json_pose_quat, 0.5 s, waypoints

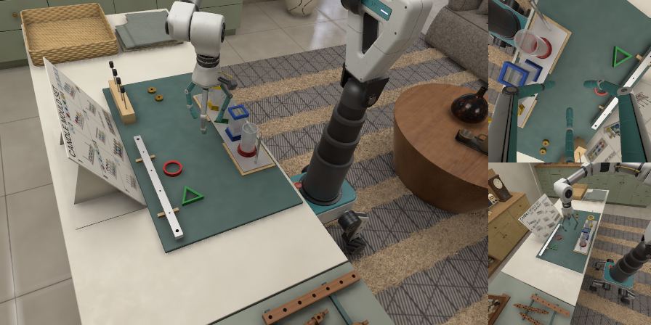R 551 -46 928, 0 0 -100, 100 -1 0, 69, tips 0 -41 200, 35 20 200, -36 20 200. Base. Camera 893 729 1664, -37 -58 -73, -89 44 10
{"arm": {"position": [0.551, -0.046, 0.928], "rotation": [0.003, -0.710, -0.704, 0.000], "gripper": 0.069, "thumb": [0.000, -0.041, 0.200], "index": [0.035, 0.020, 0.200], "middle": [-0.036, 0.020, 0.200]}, "base": [0.000, 0.000, 0.000]}

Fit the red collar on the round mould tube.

{"arm": {"position": [0.665, -0.016, 0.850], "rotation": [0.000, -0.710, -0.704, -0.004], "gripper": 0.068, "index": [0.036, 0.021, 0.200], "middle": [-0.035, 0.020, 0.200]}}
